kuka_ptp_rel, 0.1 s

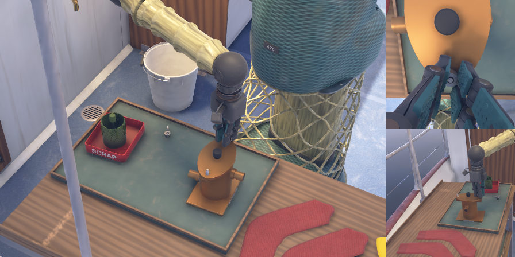R joints 108 11 88 94 108 90 -95, 661 183 1015, 0 1 -100, -4 -100 -1, 13. Torso joints 516. Camera 1635 905 2259, -53 -46 -71, -66 75 1

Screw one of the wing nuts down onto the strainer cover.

PTP_REL {A1 0.70, A2 -0.08, A3 -0.86, A4 -0.04, A5 0.72, A6 -0.72, A7 11.00}
GRIP(0.0)
